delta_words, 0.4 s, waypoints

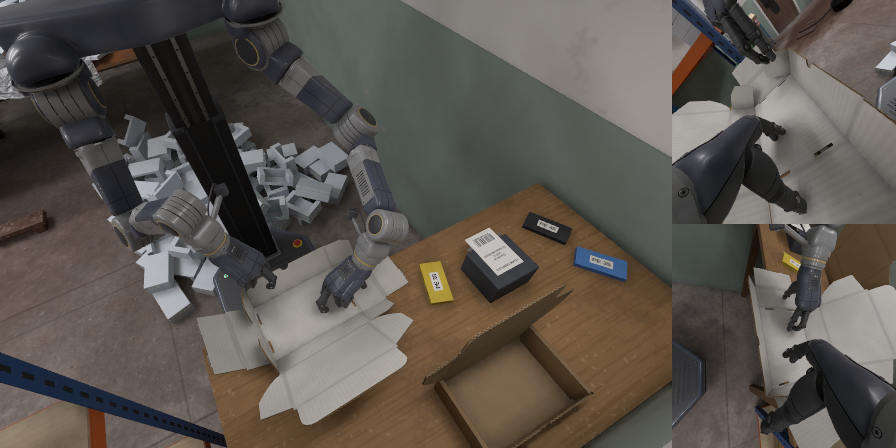R -260 687 391, -27 96 7, 93 28 -22, 96, tips 15 -9 124, 24 103 125, 6 103 125, -10 40 66, -22 40 60. L -48 789 380, 0 100 -6, 88 3 48, 96, tips 13 12 123, 23 -101 126, 4 -98 124, -10 -40 65, -21 -39 58. Base. Camera 1643, -6 79 61, 100 8 0

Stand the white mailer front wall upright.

R right 33 down 46 away 11 tipnear 4 cw 7 tipright 12t500500500i500500500m500500500r500500501l500500500 L left 2 down 14 away 4 tipaway 1 cw 1 close 2t503495501i501500500m502497501r500500500l500500500 B500500500
